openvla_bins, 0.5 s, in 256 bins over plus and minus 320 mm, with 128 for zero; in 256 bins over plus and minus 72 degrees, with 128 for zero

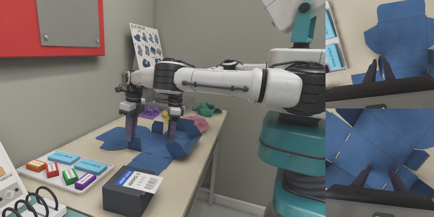R 37 146 1029, -10 96 26, -5 -27 96, 70. L -140 124 921, -12 94 31, 41 -23 88, 23. Base. Camera 429, 3 -96 -27

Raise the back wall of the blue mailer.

128 128 128 128 128 128 139 128 131 129 128 128 128 36 128 128 128
